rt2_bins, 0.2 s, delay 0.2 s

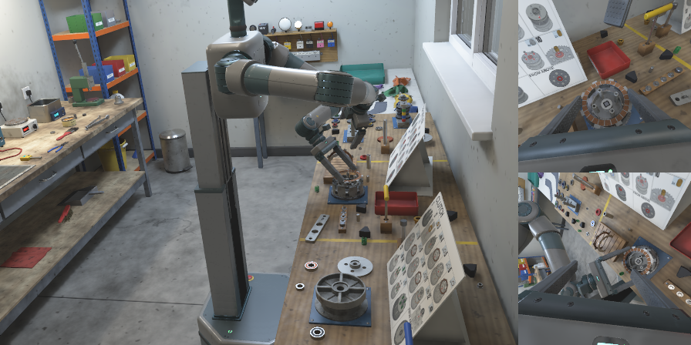R 456 0 284, -28 60 -75, 30 -69 -66, 128. L 448 2 102, 65 -27 -71, -38 -92 0, 110. Base. Camera 543 -1889 953, -22 89 -40, 98 20 -10

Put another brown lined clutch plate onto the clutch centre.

0 128 128 128 128 128 128 1 128 127 126 128 128 128 0 128 128 128
